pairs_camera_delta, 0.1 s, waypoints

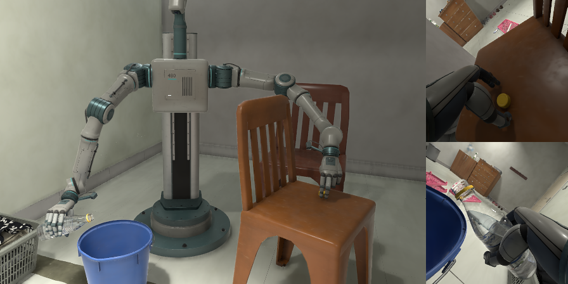R -570 343 1275, 1 97 -26, -10 -26 -96, 41, tips 15 9 122, 21 68 123, 5 62 123, -13 66 120, -28 71 108. L 424 188 1299, -3 96 27, 26 -26 93, 68, tips 15 -3 122, 24 -84 123, 6 -88 122, -9 -30 71, -18 -30 63. Camera 960, 2 -97 -26

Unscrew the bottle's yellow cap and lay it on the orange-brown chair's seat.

R: position x=-6 y=+0 z=+1 rotation rx=+0.6 ry=-3.3 rz=+12.1 grip=-17 thumb thumb_x=+0 thumb_y=+9 thumb_z=-1 index index_x=+0 index_y=-10 index_z=-1 middle middle_x=+0 middle_y=-8 middle_z=-1 ring ring_x=+0 ring_y=-2 ring_z=+0 little little_x=+0 little_y=+0 little_z=+0 | L: position x=+1 y=-84 z=-54 rotation rx=-3.4 ry=+6.6 rz=-1.8 grip=-5 thumb thumb_x=+0 thumb_y=-5 thumb_z=+0 index index_x=+0 index_y=-2 index_z=+0 middle middle_x=+0 middle_y=+2 middle_z=+1 ring ring_x=+0 ring_y=-2 ring_z=+6 little little_x=+0 little_y=-2 little_z=+7
